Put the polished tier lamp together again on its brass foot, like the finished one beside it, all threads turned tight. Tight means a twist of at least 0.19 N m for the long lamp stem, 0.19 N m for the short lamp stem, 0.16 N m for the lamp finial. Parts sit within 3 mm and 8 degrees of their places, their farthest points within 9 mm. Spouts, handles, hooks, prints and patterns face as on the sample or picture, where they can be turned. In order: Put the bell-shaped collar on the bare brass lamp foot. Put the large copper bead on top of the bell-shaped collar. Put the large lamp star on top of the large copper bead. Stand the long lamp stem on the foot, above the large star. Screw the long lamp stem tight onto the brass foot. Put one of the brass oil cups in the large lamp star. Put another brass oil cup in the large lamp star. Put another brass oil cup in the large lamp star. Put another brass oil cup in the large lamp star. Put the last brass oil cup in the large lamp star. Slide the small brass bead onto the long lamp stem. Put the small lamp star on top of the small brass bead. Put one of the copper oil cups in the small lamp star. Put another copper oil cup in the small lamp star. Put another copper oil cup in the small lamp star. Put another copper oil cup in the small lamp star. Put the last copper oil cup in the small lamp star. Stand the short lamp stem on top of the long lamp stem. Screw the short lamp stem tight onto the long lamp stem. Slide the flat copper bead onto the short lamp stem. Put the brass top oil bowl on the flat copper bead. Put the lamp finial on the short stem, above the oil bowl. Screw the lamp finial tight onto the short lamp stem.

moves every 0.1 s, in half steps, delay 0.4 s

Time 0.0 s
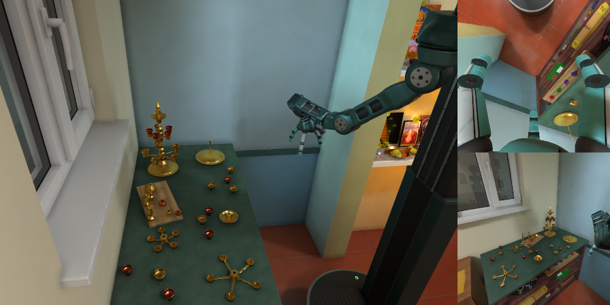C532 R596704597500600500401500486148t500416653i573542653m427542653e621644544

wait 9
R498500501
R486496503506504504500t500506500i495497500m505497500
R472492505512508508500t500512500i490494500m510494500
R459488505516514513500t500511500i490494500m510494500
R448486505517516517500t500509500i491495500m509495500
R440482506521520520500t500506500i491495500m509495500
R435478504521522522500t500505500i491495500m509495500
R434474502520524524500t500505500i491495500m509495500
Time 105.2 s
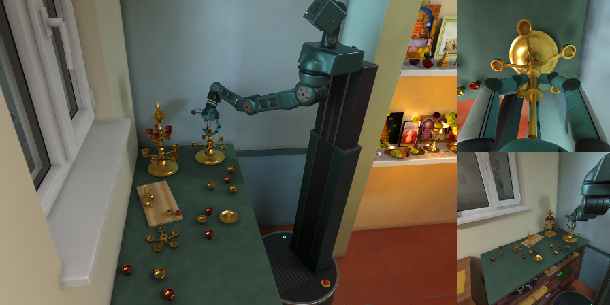C532 R479719653500600500557500582021t500481653i516509652m484509652e534661621

R502500499500610500500t500505498i495497498m505497498
R500500500500608500500t500500499i501500500m499500500
R500500500502582499500t500499500i501501500
R500500500502540499500t500498500i502501500m499501500
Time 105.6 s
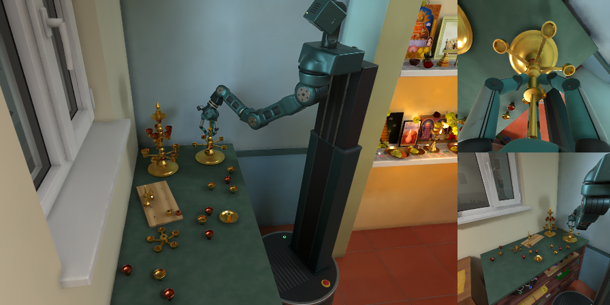C532 R479719653501600500598500521019t500481653i515509652m485509652e540677613

R500500500500484500500t500498500i502501500m498501500
R500502500500432500500t500497500i503502500m498501500
R500500500500402500500m497501500
R500498500500392500500i503501500
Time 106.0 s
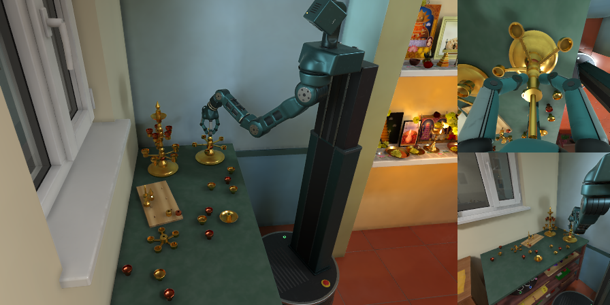C532 R479718653500600500590500457022t500480652i516509652m483510652e541683606

R500498500498392501500t500499500m498501500
R500500500498392501500
R498500501499396503500t500505500i496498500m504498500
R498498501501402502500
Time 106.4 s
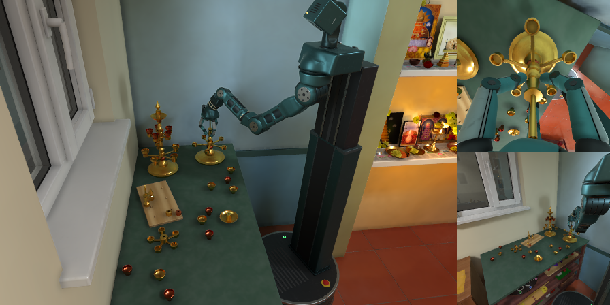C532 R479719653501600500600499504028t500477653i519511652m481511652e542681609

R500498500500416500500t500505500
R500498500500452500500t500501500i496498500m504497500
R500500500500496500500t500502499i498499499m502499499
R502502499500546500500t500506497i494497497m506497497
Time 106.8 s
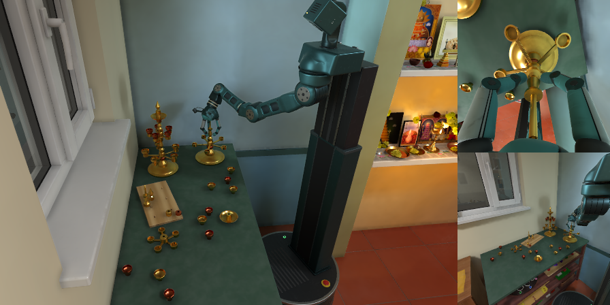C532 R479719653500600500569500572027t500479653i519511652m481511652e537669618

R502502499500584500500t500509496i491495495m509495495
R502500499500604500500
R502500499500608500500m510494495
R503500501500610500500t500509496i491495495
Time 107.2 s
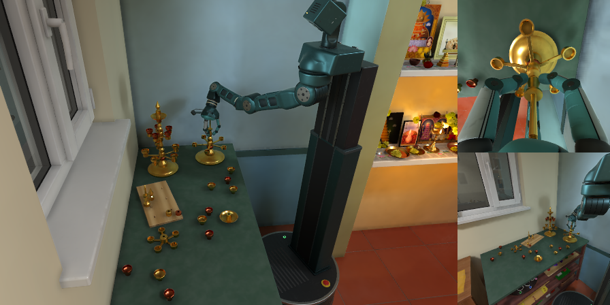C532 R479718653500600500550500586022t500480653i516509652m484509653e533660621

R503500501500610500500t500507497i493496496m507496496
R503500501500608500500t500502499i498499499m502499499
R500500500500600500500t500499500i501500500m499500500
R500500500500562500500t500499500i502501500m499501500
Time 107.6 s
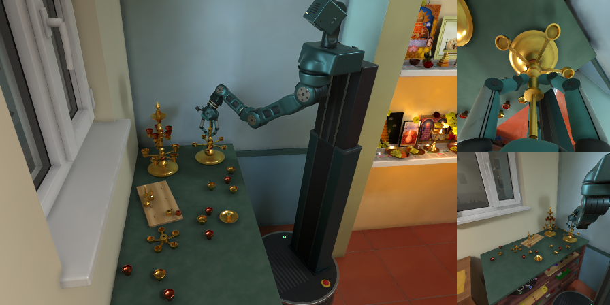C532 R479719653500600500595500530019t500481652i515509652m485509652e540675614

R500500500502514499500t500498500i502501500m499501500
R501500502502456499500t500497500i502501500m498501500
R502502499500414500500t500497500i503501500m498501500
R500500500500394500500
